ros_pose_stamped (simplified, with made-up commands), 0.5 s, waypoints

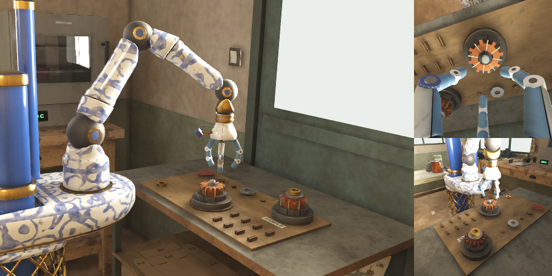R 476 -153 149, 0 0 -100, 73 69 0, 70, tips 0 -42 147, 37 22 147, -37 22 146. Base. Camera -487 -1284 583, 60 76 -23, 79 -61 5
pose: {position: {x: 0.4759, y: -0.1532, z: 0.1488}, orientation: {x: -0.395, y: -0.919, z: -0.001, w: 0.001}}
gripper: {position: 0.0700}
thumb: {thumb_x: 0.0000, thumb_y: -0.0425, thumb_z: 0.1466}
index: {index_x: 0.0375, index_y: 0.0216, index_z: 0.1468}
middle: {middle_x: -0.0374, middle_y: 0.0217, middle_z: 0.1465}
base: {forward: 0.0000, left: 0.0000, turn_left: 0.000}

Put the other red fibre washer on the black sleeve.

pose: {position: {x: 0.4830, y: -0.1510, z: 0.1498}, orientation: {x: -0.395, y: -0.919, z: -0.002, w: -0.001}}
gripper: {position: 0.0732}
thumb: {thumb_x: 0.0000, thumb_y: -0.0455, thumb_z: 0.1466}
index: {index_x: 0.0395, index_y: 0.0225, index_z: 0.1468}
middle: {middle_x: -0.0395, middle_y: 0.0227, middle_z: 0.1465}
base: {forward: 0.0001, left: 0.0000, turn_left: 0.000}
